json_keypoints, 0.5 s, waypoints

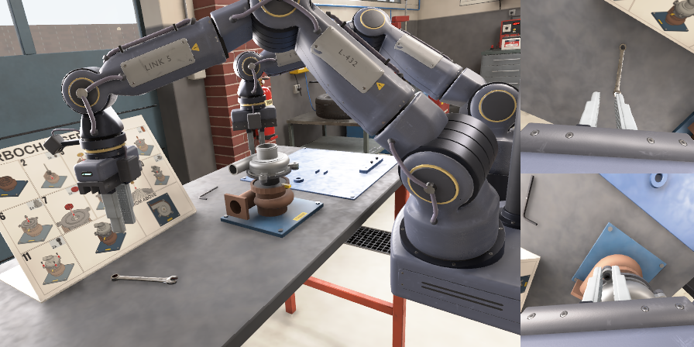R 542 62 137, 0 0 -100, -77 -64 0, 14. L 509 480 138, 0 -1 -100, 43 -90 1, 22. Base. Camera -55 775 394, 61 -73 -32, -78 -61 -10
{"right": {"points": [541.5, 61.6, 256.9, 554.7, 72.4, 136.9, 528.7, 50.9, 136.9]}, "left": {"points": [508.7, 481.2, 258.3, 518.0, 461.6, 138.4, 499.9, 499.3, 138.1]}, "base": [0.0, 0.0, 0.000]}

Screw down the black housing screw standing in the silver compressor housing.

{"right": {"points": [544.9, 69.1, 256.3, 541.7, 82.0, 136.3, 547.4, 55.8, 136.3]}, "left": {"points": [508.8, 481.0, 258.2, 518.1, 461.4, 138.3, 500.3, 499.3, 138.1]}, "base": [0.1, 0.2, 0.000]}
